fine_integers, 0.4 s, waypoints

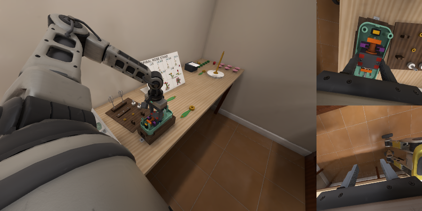R 328 -201 345, 0 0 -100, -100 0 0, 60. L 366 345 126, 0 0 -100, 0 100 0, 55. Base. Head 45 42. Camera 99 59 549, 52 53 -67, 71 -71 0
32830,-20067,34504,-22193,22235,5,6010,36650,34492,12628,-50,-31392,18,5474,0,0,0,7863,7346

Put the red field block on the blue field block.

32837,-20064,34518,-22193,22232,1,6010,36649,34491,13125,-49,-31392,18,6974,-1,0,0,7843,7346
